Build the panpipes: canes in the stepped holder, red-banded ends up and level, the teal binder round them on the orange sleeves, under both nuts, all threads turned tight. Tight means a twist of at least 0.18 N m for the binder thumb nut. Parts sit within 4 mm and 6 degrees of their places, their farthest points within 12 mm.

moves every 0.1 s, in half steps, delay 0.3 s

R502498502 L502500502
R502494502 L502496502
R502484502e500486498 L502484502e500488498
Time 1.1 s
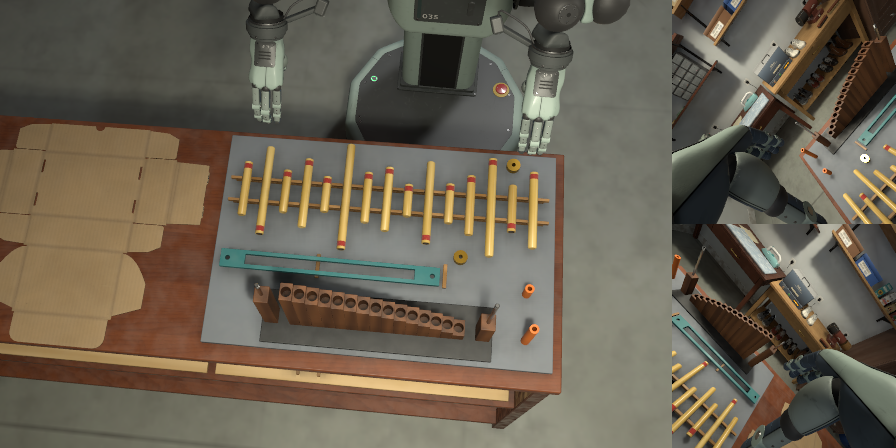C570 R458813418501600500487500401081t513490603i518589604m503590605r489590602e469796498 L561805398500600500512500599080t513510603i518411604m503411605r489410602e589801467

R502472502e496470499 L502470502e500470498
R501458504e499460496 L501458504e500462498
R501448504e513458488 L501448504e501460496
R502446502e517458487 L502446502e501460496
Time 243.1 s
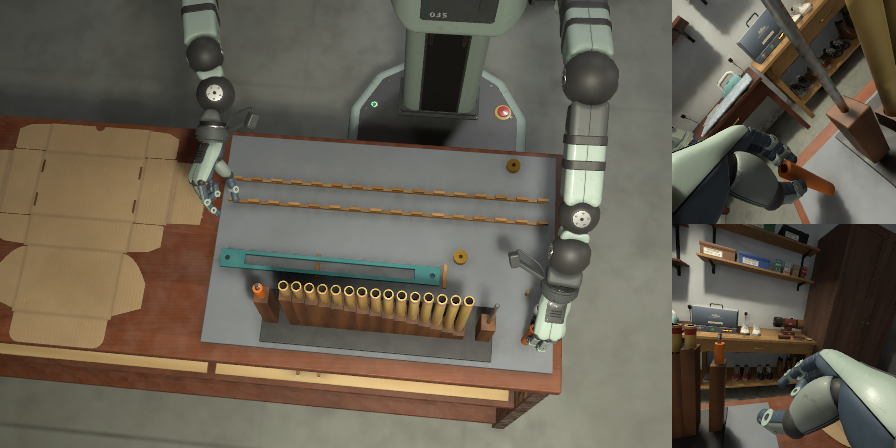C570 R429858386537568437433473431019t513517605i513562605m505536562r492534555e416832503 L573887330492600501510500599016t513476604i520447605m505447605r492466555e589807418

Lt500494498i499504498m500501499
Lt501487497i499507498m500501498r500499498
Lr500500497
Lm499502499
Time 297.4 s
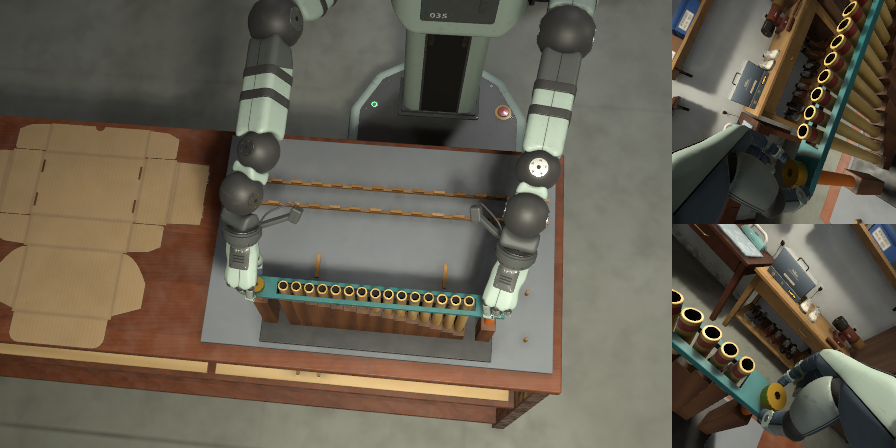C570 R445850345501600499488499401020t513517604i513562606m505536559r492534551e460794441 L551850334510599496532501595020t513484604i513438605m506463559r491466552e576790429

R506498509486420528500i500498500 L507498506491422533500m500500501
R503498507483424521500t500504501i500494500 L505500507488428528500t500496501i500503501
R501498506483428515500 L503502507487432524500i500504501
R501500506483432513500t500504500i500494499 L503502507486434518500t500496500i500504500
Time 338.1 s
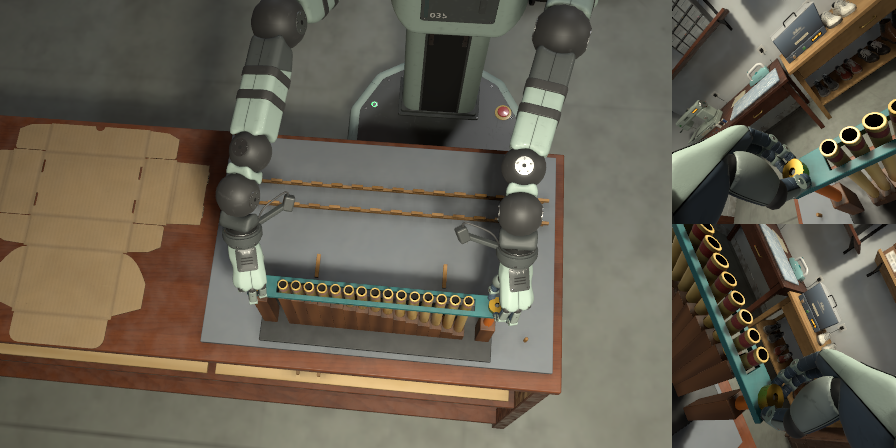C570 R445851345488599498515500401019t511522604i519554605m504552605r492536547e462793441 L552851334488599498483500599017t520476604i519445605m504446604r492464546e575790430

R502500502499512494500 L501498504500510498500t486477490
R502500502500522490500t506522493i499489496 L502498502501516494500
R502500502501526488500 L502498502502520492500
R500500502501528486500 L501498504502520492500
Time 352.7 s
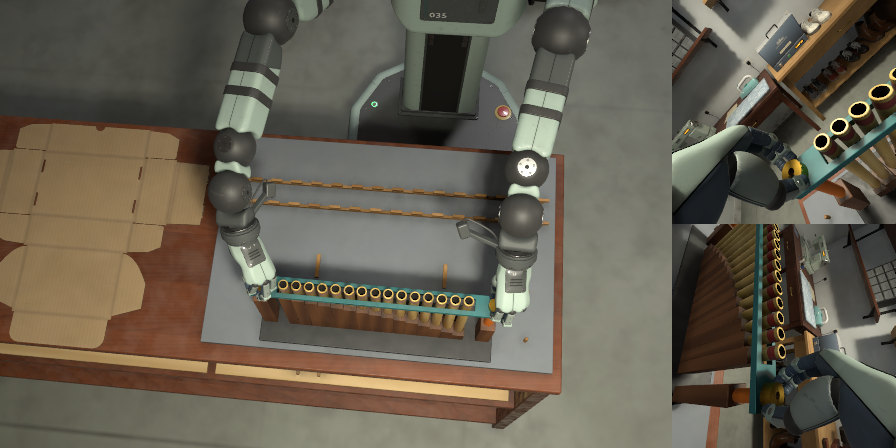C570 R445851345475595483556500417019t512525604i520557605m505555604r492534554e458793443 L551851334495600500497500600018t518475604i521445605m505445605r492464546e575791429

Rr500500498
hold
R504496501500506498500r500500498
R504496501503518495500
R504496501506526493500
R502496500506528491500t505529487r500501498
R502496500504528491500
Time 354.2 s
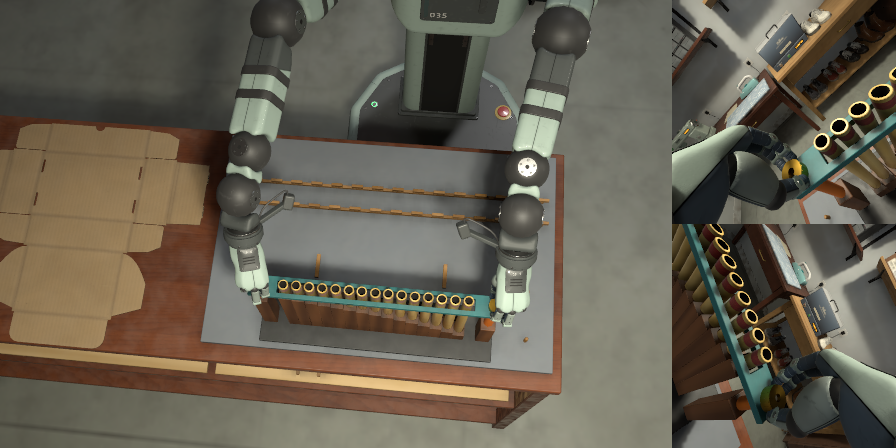C570 R446851345488599497517499401017t505524604i520553605m506554604r492536547e462793441 L551851334495600500497500600018t518475604i521444605m505445605r492464546e575791429

hold
Rt519531486
Rt510516496i498494498m499493498 Lt493488496i499505499m500507498
Rt499500500i500499500m500499500 Lt501500500i500501500m500501500
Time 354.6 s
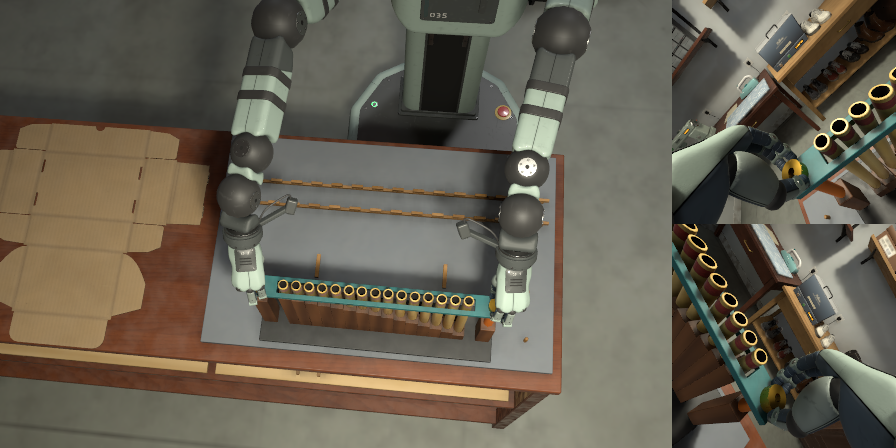C570 R446851345492600499508499400017t504524603i520553605m506555604r492536547e462794441 L551851334495600500497500600018t518475604i521444605m505445605r492464546e575791429

Rt499500500i500501500m500501500 Lt500501500i500499500m500499500
Rt500500499
Rt501500500i500501500m500501500 Lt498500500i500499500m500498500
Ri500501500m500501500 Lt498501500i500499500m500498500
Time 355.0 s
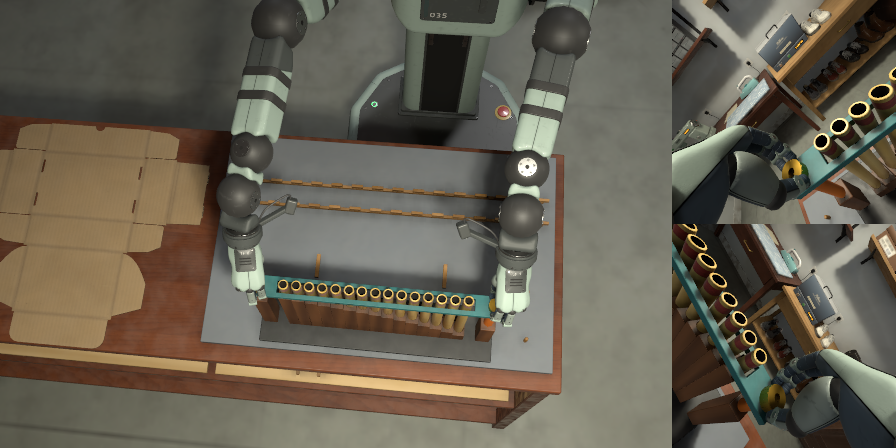C570 R445851345492600499507499400019t505523604i521554605m506555605r492536547e462794441 L551851334495600500497500600019t519476604i521444605m505445605r492464546e575791429

Rt501496500i500505500m500505500 Lt497505500i500495500m500494500
Rt505491500i500510500m500509500r500499504 Lt494510500i499491500m500492500r500501504
Rt506491500i499513500m500510500r500498505 Lt493510500i499493500
Rt506494500i499507500m499506500r500498507 Lt496506500r500501504
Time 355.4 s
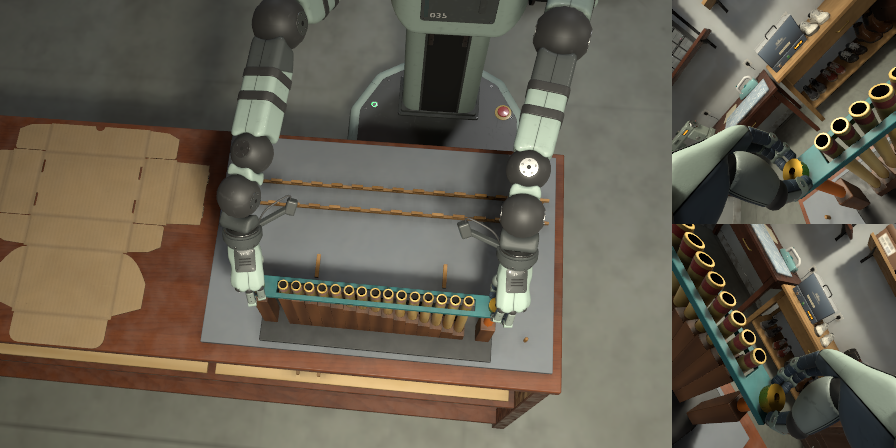C570 R445851345492600499507500400022t504521604i521556605m506557605r492536547e462794441 L552850334494600500498500600023t520478604i521442605m505442605r492464546e575790429

Ri499501500m499502500 Lt498502500r500501505
Rt502500500r500500503
R504486503m500499501 L501488504r500501504
R504466503r500500501 L501468504
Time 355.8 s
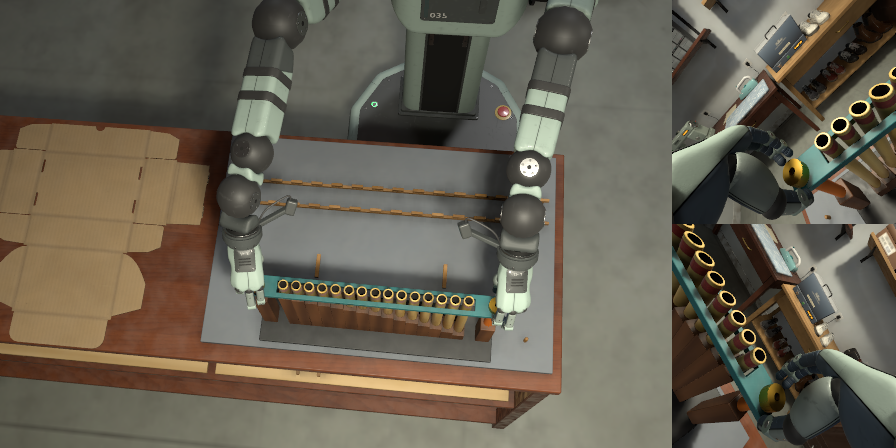C570 R445851345492600499506500400041t511513604i520567605m506566605r492534553e462794441 L552850334494600500498500600040t513488604i520434605m505435605r492465551e575790429

R500450508 L505450507
R499444514t501500501 L510444512
R495446536500504498500 L518450532500502500500
R486458567501506496500e472454553 L528462561500504498500
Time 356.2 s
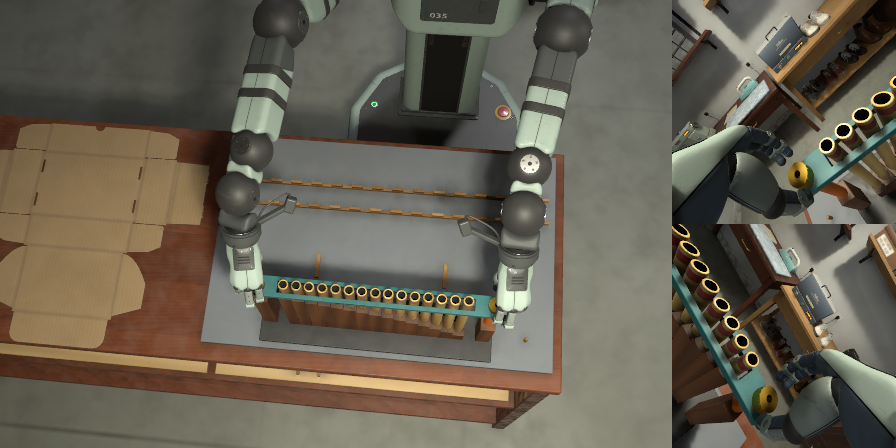C570 R445847345492600499506500400040t512513604i520565605m505566605r492534555e462793441 L551846334494600500498500600040t513488604i520434605m505435605r492466555e575790430

R479466592499508494500 L540468582499504496500
R476470603499508494500 L544468593499506496500
R477472599501508494500 L544470593501506496500
R479474592501506494500 L543474587501506496500
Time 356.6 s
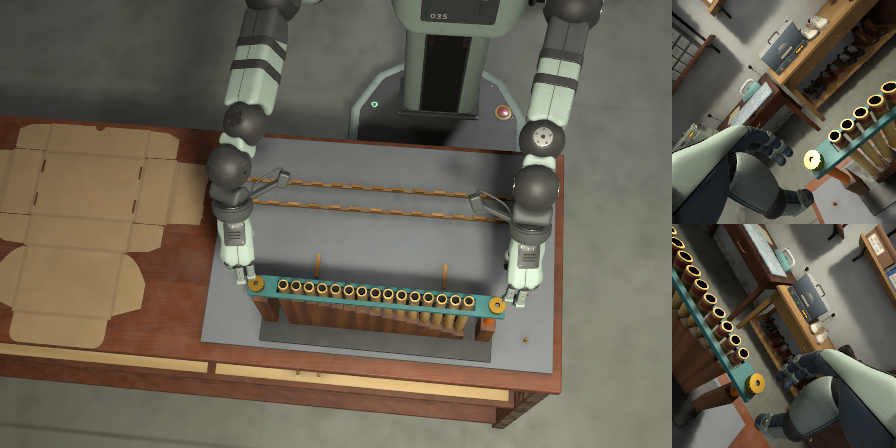C570 R443837354494600500503500400040t512513605i520565605m505565606r492533555e460785449 L556837343495600500500500600040t513488604i520434605m505435605r492466555e578780437

R484478574501506496500 L538482569501504496500
R488484555 L528486551501502496500
R493492531502502498500 L516492530502502498500
R499496512
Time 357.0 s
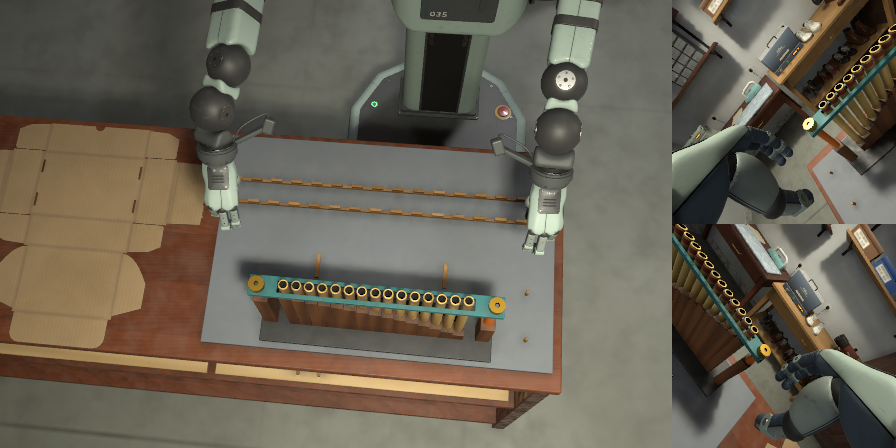C570 R438831375499600499498499400040t512513605i520565605m505565606r492533555e452775469 L565831362499600499504501600040t513488604i520434605m505435605r492466555e583766455

R502498502 L504500501
hold
hold
hold
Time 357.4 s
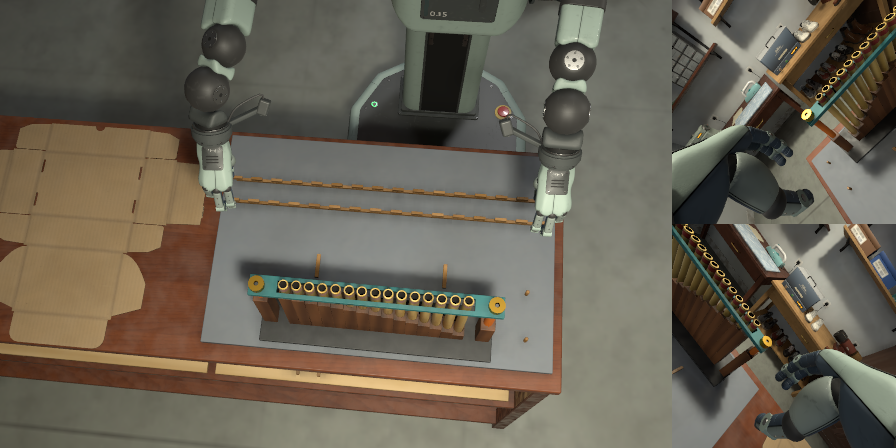C570 R436830381500600500496500400040t512513605i520565605m505565606r492533555e450773476 L567829368500600500505500600040t513488604i520434605m505435605r492466555e585763461

L501498504
hold
hold
hold
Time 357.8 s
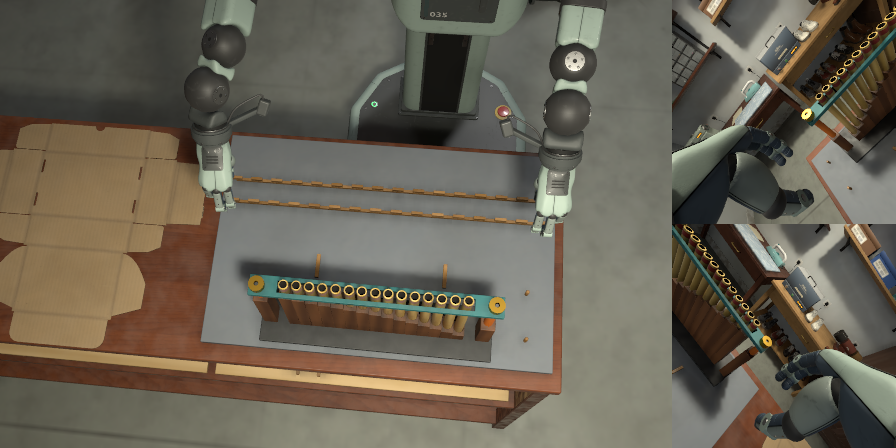C570 R436830381500600500496500400040t512513605i520565605m505565606r492533555e450773476 L568829368500600500505500600040t513488604i520434605m505435605r492466555e586763461

hold
R504498503
hold
hold
